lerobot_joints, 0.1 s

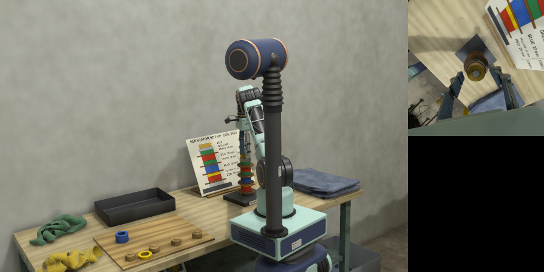R joints 29 47 -16 55 12 80 -105, 537 -377 1107, 0 0 -100, 89 -45 -1, 72. Torso joints 421. Base. Camera -942 1148 1674, 74 -63 -22, -66 -75 -5
{"j1.pos": 29.1, "j2.pos": 46.9, "j3.pos": -15.9, "j4.pos": 55.0, "j5.pos": 11.6, "j6.pos": 79.7, "j7.pos": -105.5, "grip.pos": 52, "t1.pos": 421.5, "forward.pos": 0.0, "left.pos": 0.0, "turn_left.pos": 0.0}

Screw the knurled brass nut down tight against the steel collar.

{"j1.pos": 29.1, "j2.pos": 46.8, "j3.pos": -15.9, "j4.pos": 54.8, "j5.pos": 11.6, "j6.pos": 79.9, "j7.pos": -105.4, "grip.pos": 52, "t1.pos": 421.5, "forward.pos": 0.0, "left.pos": 0.2, "turn_left.pos": 0.0}
